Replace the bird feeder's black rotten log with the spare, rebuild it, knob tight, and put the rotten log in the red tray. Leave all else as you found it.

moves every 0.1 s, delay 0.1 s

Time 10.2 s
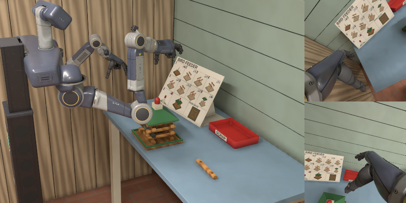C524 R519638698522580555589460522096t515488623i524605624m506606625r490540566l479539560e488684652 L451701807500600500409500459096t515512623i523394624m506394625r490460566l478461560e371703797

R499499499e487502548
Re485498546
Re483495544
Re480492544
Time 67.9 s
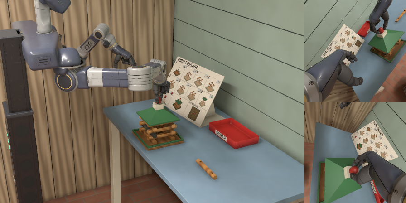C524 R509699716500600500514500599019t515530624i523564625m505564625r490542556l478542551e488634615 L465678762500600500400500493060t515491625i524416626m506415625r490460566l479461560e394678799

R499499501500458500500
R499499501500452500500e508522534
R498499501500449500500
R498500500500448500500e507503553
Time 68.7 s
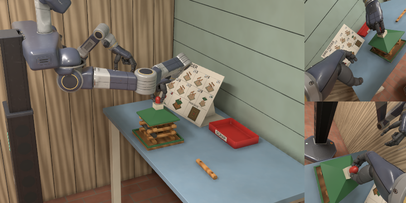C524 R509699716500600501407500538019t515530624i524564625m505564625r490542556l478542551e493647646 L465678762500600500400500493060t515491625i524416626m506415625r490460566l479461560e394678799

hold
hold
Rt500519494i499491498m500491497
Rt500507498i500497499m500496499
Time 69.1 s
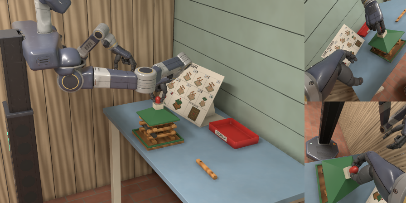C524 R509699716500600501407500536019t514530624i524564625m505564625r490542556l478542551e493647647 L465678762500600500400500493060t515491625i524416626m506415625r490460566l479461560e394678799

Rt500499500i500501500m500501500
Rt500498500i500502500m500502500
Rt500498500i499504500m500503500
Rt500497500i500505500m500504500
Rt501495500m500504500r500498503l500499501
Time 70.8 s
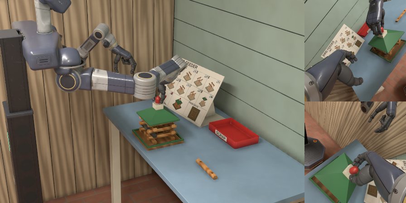C524 R509699716500600499451501587033t515523624i523571625m506571625r490540566l479539560e491647623 L465678762500600500400500493060t515491625i524416626m506415625r490460566l479461560e394678799

R499499499501545500500e492469472
R498499500501539499500
R498499499500535500500
R498499500501533500500e495458506
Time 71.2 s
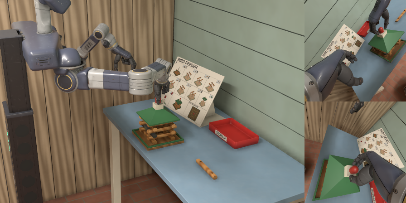C524 R508699716500600500513500599033t515523624i523571625m506571625r490540566l479539560e488632615 L465678762500600500400500493060t515491625i524416626m506415625r490460566l479461560e394678799

R499500499501531500500e497467512
R498500499500530500500e500486510
R498500500500532501500e504502511
R499499500500535500500
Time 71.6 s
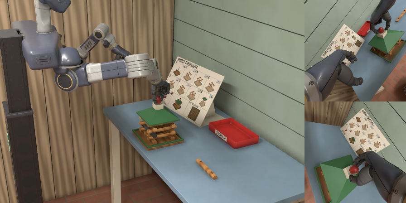C524 R508699715500600500557500582033t515523624i523571625m506571625r490540566l479539560e488623619 L465678762500600500400500493060t515491625i524416626m506415625r490460566l479461560e394678799

R500499500500538500500
R500499500500543499500e506496535
R499499500500548500500
R499499500500551500500e504501550
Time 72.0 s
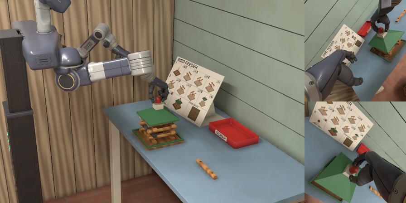C524 R508699715500600500594500535033t515523624i523571625m506571625r490540566l479539560e490622633 L465678762500600500400500493060t515491625i524416626m506415625r490460566l479461560e394678799

R498500500499553500500
R499500500499553500500e499510552
R498500499499552501500
R498500499499549501500e495515540
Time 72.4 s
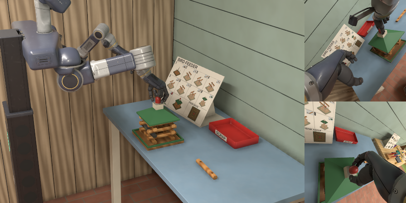C524 R508699716501600501591500459033t515523624i523571625m506571625r490540566l479539560e490626654 L465678762500600500400500493060t515491625i524416626m506415625r490460566l479461560e394678799

R497501499499544501500e493509534
R498500499499530500500e493501524
R499499499500513500500
hold
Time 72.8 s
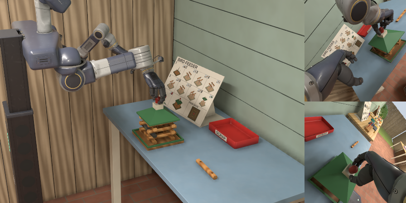C524 R508699716500600500558500419033t515523624i523571625m506571625r490540566l479539560e488628664 L465678762500600500400500493060t515491625i524416626m506415625r490460566l479461560e394678799

hold
hold
hold
R501499499t500505500i500496500m500496500
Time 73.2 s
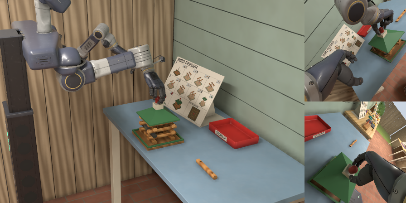C524 R508699716500600500556500417033t515523624i523571625m506571625r490540566l479539560e488628664 L465678762500600500400500493060t515491625i524416626m506415625r490460566l479461560e394678799

R502498499
R502499499t500505500i500496500m500496500
Rt500504500i500496500m500496500
Rt500499500i500496500m500496500
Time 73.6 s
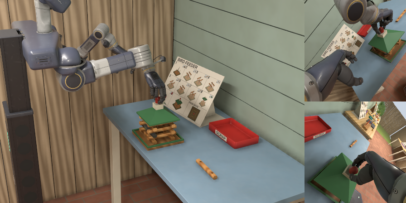C524 R509699716500600500556500417025t515527624i523566625m506567625r490540566l479539560e488628664 L465678762500600500400500493060t515491625i524416626m506415625r490460566l479461560e394678799

R499499499t500499500i500496500m500496500
Ri500496500m500501500
Rt501510498i500497499m500496499r500500499l500500499
Rt501520495i499493498m500492497r500500497l500500497
R499499499500497499500t501516496i499495498m500493497
R499499499500484499500t501516496i499493498m499493497r500500497l501500497e501493492
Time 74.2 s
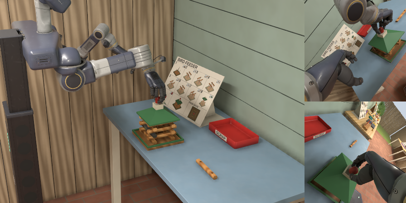C524 R509699716500600500556500417020t515528624i524563625m506564625r490540565l479539559e488628664 L465678762500600500400500493060t515491625i524416626m506415625r490460566l479461560e394678799

R500499499500468500500t501516495i499492497m499492496r500500497l501501497
R500499498500457500500e504485471
R500499498500451500500m500492497r500500497l500500498
R500499499500448500500t501518495m500492497r500500497l500500498e502486458
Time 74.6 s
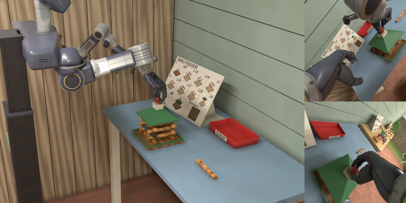C524 R509699716500600500590500456019t516529624i524562625m506563625r490540560l479540555e489622652 L465678762500600500400500493060t515491625i524416626m506415625r490460566l479461560e394678799

R500499499500448500500t501520493i498492497m500491496l500500498
R500499499500448500500t501523492i498490497m500490496r500501498l500501498e499494451
R500499499501449500500t501524491m500489495e496496452
R500499499501455500500l500501499
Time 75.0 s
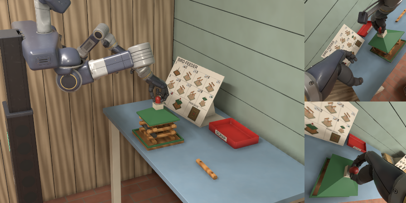C524 R509699716500600499597500524019t516529624i524562625m506563625r491540558l479540553e489619637 L465678762500600500400500493060t515491625i524416626m506415625r490460566l479461560e394678799

R500499499501461500500r499501499l500501499
R500499500501464500500e500522472
R500499500501466500500
R500499500501467500500t500519494i498491497m500490496r500502499
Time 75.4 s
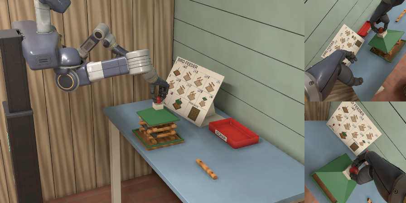C524 R508699716501600499565500576018t516530624i524562625m506564625r490541557l478541551e488622621 L465678762500600500400500493060t515491625i524416626m506415625r490460566l479461560e394678799

R500499501500467500500t500523492i498489496m500489495
R500499501500466500500e503543492
R500499500500464500500
R500499500500461501500i498490497m499489496
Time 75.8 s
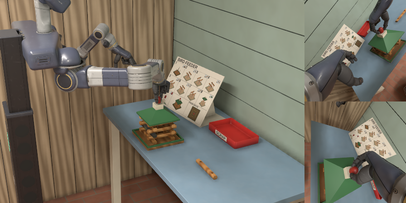C524 R508699716501600499520500598019t516529624i524562625m507563624r490543556l478541551e489636615 L465678762500600500400500493060t515491625i524416626m506415625r490460566l479461560e394678799

R500499500500457501500e507526524
R499499500500452500500
R499499500500449500500e509511548
R498500500500449501500
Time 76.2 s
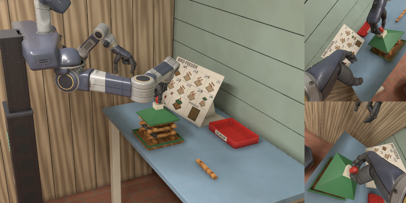C524 R509698716501600500457501590019t516530624i524563625m506564625r490543556l478541551e491648624 L465678762500600500400500493060t515491625i524416626m506415625r490460566l479461560e394678799

R498500501499453501500e503494555
R498499500499460500500
R498496500499476500500
R497494500
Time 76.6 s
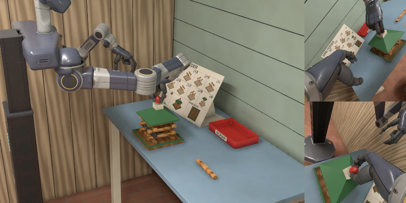C524 R509699716501600501409500542018t515530624i523562625m506564625r490543556l478541551e493647644 L465678762500600500400500493060t515491625i524416626m506415625r490460566l479461560e394678799

R497495500
hold
hold
hold
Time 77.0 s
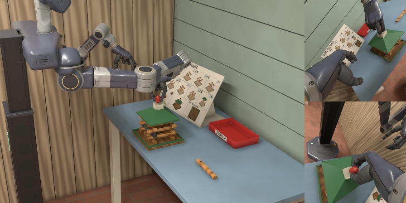C524 R509697716500600500407500536018t515530624i523562625m506564625r490543556l478541551e493646647 L465678762500600500400500493060t515491625i524416626m506415625r490460566l479461560e394678799

R499491500 L504500494500499500500t500496500i500501500m500502500l500500499
R500484498 L511502487500497500500t500488499i500506500m500506499r500500498l500500498
R503484494500502500500t500519493i499491497m500489495 L521504477500495500500t500494500i500503500m500503500r500499500l500500499
R507488488500506500500t500515495i499493497m500491496 L528505468500493500500t500503500i500499500m500499500r500500501l500500501
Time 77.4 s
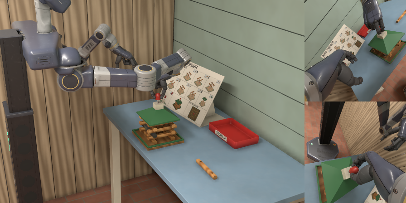C524 R509694716501600500406501535018t515530624i523562625m506564625r490543556l478541551e493645647 L467679759500600500400500491054t515487624i524417626m506418625r490460565l479461559e398677798

R514493481500511500500i499493498 L533506463500492500500e542489484
R520499475500516500500i499494498 L535506461500492499500e542487480
R520508475500518500500 L536506460500492499500
R518515477500518500500e498508475 L535506460500491499500
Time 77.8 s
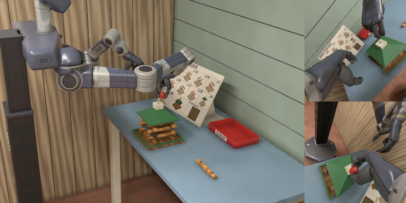C524 R515691709500600500413501550019t514529624i524562625m506564625r490543556l478541551e493644640 L481682745499600500402499480057t515489624i524417626m506417625r490460566l478461560e415673791

R516522479500518500500e497510476 L535506461500491499500
R515526481501518500500e496514477 L535506462500491499500
R514528481500517500500e495517480 L533507464500492499500
R514528481500517500500e494515481 L529509468500493499500
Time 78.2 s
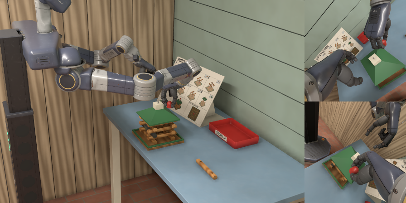C524 R523700700500600500430500572019t514529624i524562625m506564625r490543556l478541551e492649628 L498685728500600500406500466058t515490624i524417626m506417625r490460566l478461560e433668777

R514528482500518499500 L521515476500494500500
R514528483500518499500 L514520485500496499500
R513528483500518500500t502516495 L506521493
R513528483500518500500 L501518498
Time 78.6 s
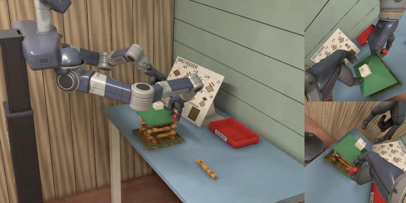C524 R530713692500600500452500588019t514529624i524562625m506564625r490543556l478541551e489656619 L508691716500600500409500458058t515490624i524417626m506417625r490460566l478461560e440667765

R514528483500518499500e493513488 L499510501
R514528482500518499500e494512490 L499503501
R514528482500518499500t502518495i498492498m500490496e494513492
R514528482500518500500t502516495i498493498m500491496
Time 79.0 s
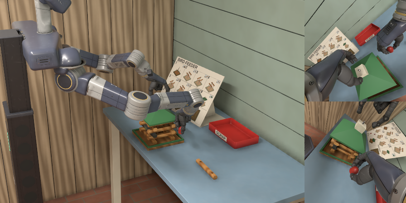C524 R537728683500600500481500598019t514529624i524562625m506564625r490543556l478541551e485663612 L509696716500600500409500458058t515490624i524417626m506417625r490460566l478461560e439670764

R514528483500518500500t502517495
R512528484500517499500t502516495
R508527489500512499500t502518494i499492497m500490496
R505524493500506499500t502521493i499491496m500489495
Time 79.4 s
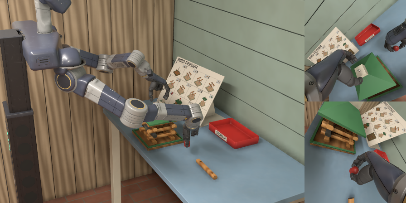C524 R544741675500600500507500600019t515529624i523562625m506564625r490543556l478541551e481670611 L509696716500600500409500458058t515490624i524417626m506417625r490460566l478461560e439670764

R502519497t502519494i499492497m500490496
R499512500499501500500t501516495i499494498m500491496
R498505501
hold
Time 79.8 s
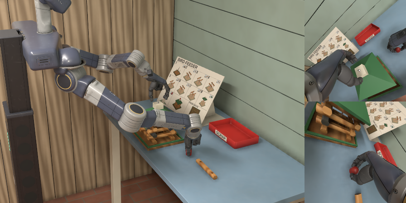C524 R545748674500600500511500599019t515529624i524562624m507564625r490543556l478541551e481674613 L509696716500600500409500458058t515490624i524417626m506417625r490460566l478461560e439670764

R499499500
hold
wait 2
R498498501 L498499502
R498498502
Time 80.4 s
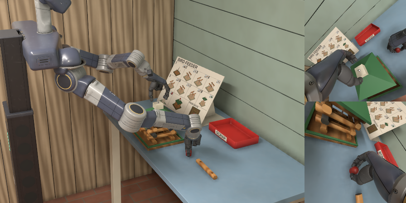C524 R545748674500600499511501599019t515529624i524562624m507564625r490543556l478541551e481674613 L509696716500600500409500458058t515490624i524417626m506417625r490460566l478461560e439670764

L498499502
hold
hold
hold
L498506500t500495500i500505500m500505500
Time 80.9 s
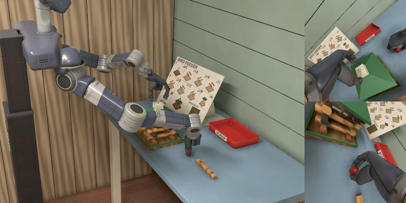C524 R545748675500600499511501599019t515529624i524562624m507564625r490543556l478541551e481674613 L509696716500600500409500458058t515490624i524417626m506417625r490460566l478461560e439670765

L498513500500500501500
L498516501t500495500m500505500e497505501
L499516501t500496500i500505500m500505500e497505502
Re502497502 L499514501t500496500i500505500m500505500
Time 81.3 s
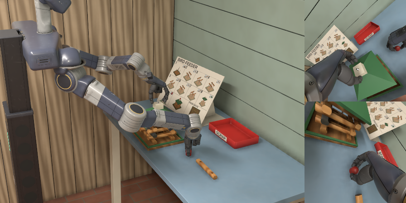C524 R545748674500600499511501599019t515529624i524562624m507564625r490543556l478541551e481674613 L509701716499600500409499458049t515485624i524421626m506421625r490460566l478461560e438672765

L498510501t500496500i500506500m500505500
Lt500496500i500506500m501505500
Lt500496500i500506500m501505500
Lt500496500i500501500m501500500
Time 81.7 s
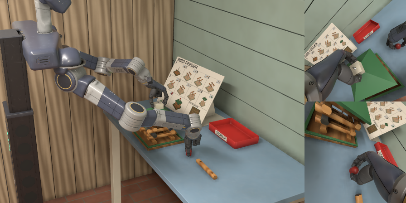C524 R545748675500600499511501599019t515529624i524562624m507564625r490543556l478541551e481673613 L509705716499600500409500458038t515481625i524428626m507428625r490460566l478461560e437673765

Rt502516495 Lt500495499i500503499m500502499r500500499l501500499
Lt501487497i499507498m499505498r500500497l501500497
Lt501480495i499511497m499510497
L499499500t502479495i499512497m499510497r500500497l501500497
Lt502479495i499512497m500511497r500500497l501500497
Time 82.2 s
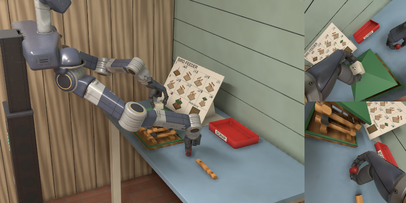C524 R545748675500600499511501599019t515529624i524562624m507564625r490543556l478541551e481673613 L509706716499600500409500458035t515479624i524429625m506429625r490460564l479461557e437673765

Lr500500497
Lr500500497l500500498
Lt502478495r500500497l500500498
L499498500
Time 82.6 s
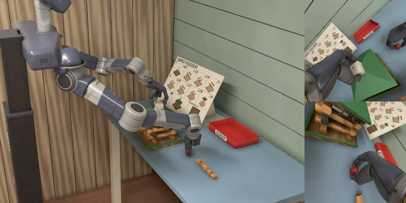C524 R545748675500600499511501599019t515529624i524562624m507564625r490543556l478541551e481673613 L509706716499600500409499458035t515479624i524429625m507429625r490460560l479461554e437673765

L499492500r500499498l500499498
L498484501
L498477501
L498472501r499499499l500499499
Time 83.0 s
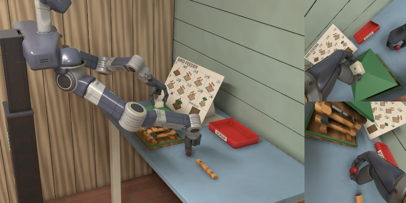C524 R545748675500600499511501599019t515529624i524562624m507564625r490543556l478541551e481673613 L509700716499600500409499458035t515479624i524429625m507429625r491460558l479460552e438671765

L499471500
L499471500
L499472500r500499499l500499499e506484499
L498473501e506483500
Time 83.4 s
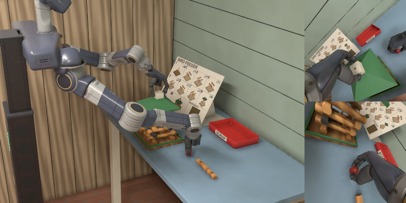C524 R545748674500600499511501599019t515529624i524562624m507564625r490543556l478541551e481673613 L509690716500600500409500458035t515479624i524429625m507429625r490459557l478459552e440667764

L498476501
L499481501r500498499
L499488500
L498495500
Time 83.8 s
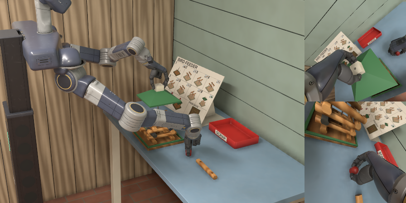C524 R545748675500600499511501599019t515529624i524562624m507564625r490543556l478541551e481673613 L509681716499600500409500458035t515479624i524429625m507429625r490457556l478458551e442661764

hold
hold
Rt501508498i499497499m499495498 L498492502
Rt500499500i500499500m500499500 L498487505
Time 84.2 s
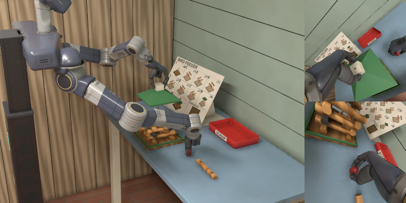C524 R545748675500600499511501599019t515529624i524563625m507564625r490543556l478541551e481673613 L509679716499600500409499458035t515479624i524429625m507429625r490457556l478458551e443660764

Rt500499500i500501500m500502500 L497488513
R498497501t500498500i500503500m501503500 L495494522
R498490501t500497500i500504500m500504500 L494501534
R498482501t500494500i500507500m500506500r500499502l500499501 L493506543e481509530
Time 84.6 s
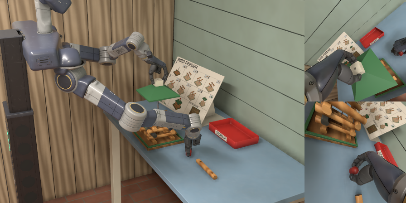C524 R545748675500600500511500599024t515527624i524565625m507566625r490543556l478541551e481673613 L508677723499600500409500458035t515479624i524429625m507429625r490457556l478458551e441660767

R498471501i500506500r500497503l500499504 L492508548e477510532
R496462503501499500500i500505500m500504500r500499505l500499503 L491509549e474512531
R491457509502493500500r500499503l501499505 L492512548e472515528
R484457517502487500500r500501505l501499504 L492517547t503478494e471516524
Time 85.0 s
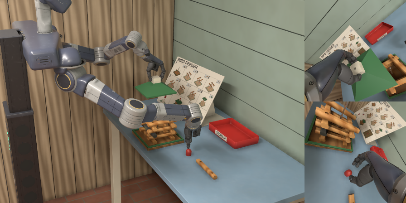C524 R544734676500600500509500600036t515521624i524572625m507572625r490541560l478540554e482667608 L505681744500600500409500458035t515479624i524429625m507429625r490457556l478458551e431664780

R479460524503484500500r500499505l501499504 L492523544e470519520
R475465530503483501500 L493528542e470520516
R471474535503484501500r500500502l500500502 L494532538500501500500e471521512
R467482538503484501500r500500501l500500501 L494535535e472521508
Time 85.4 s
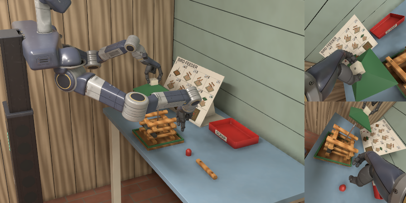C524 R533717689499600505482495598037t515521624i524572625m507573625r490540565l479539559e485660610 L502695765499600500409499459035t516479624i524429625m507429625r490457556l478458551e415675790

R468486537503485501500 L494537534e474520505
R470488534503486501500 L494537533e475519503
R476495527502489501500 L494536533e476517502
R484502518502492500500 L494536533e478515500
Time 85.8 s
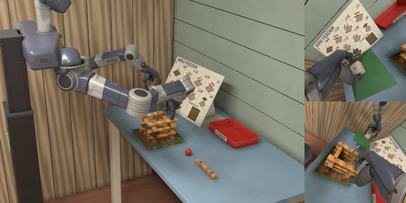C524 R521713703497600508464491593037t515521624i524572625m507573625r490540566l479539560e487659615 L500710778499600500409499459035t516479624i524429625m507429625r490457556l478458551e406681792

R491509509501496500500 L494535531e481513499
R495512503 L495534528e485511498
R498509500 L496531520e490510496
R499503500 L497527511e494509495
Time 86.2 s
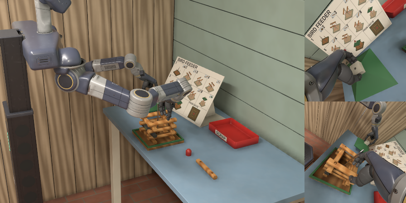C524 R518717707496600508459491591037t515521624i524572625m507573625r490540566l479539560e488662619 L498727792499600500409499459035t516479624i524429625m507429625r490457556l478458551e397689791

L498519504e497506496
L499511501
L499505499
hold
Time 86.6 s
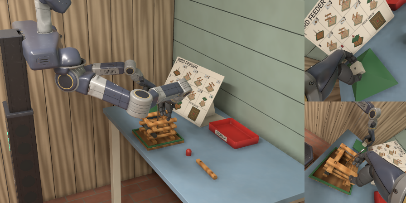C524 R518717707496600509459491591037t515521624i524572625m507573625r490540566l479539560e488662619 L498734793499600500409499459035t516479624i524429625m507429625r490457556l478458551e395691789

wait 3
R499499499
R499499498
hold
hold
